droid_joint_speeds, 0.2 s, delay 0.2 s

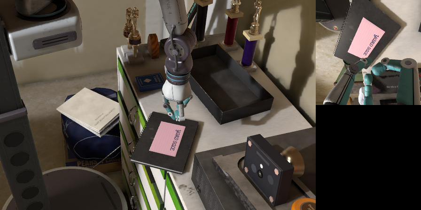R joints 49 66 99 15 -4, 305 -283 105, 0 0 -100, 71 -71 0, 8, tips 0 1 123, 13 7 91, -13 8 93. Torso joints 775. Camera -130 -925 801, 39 66 -65, 87 -48 3

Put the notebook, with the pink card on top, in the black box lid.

[0.08, 0.06, 1.21, -2.11, 0.07, 0.93, 0.000, 0.000, 0.000, 0.000, 0.000, 0.000, 0.000, 0.000, 0.000, 0.000]
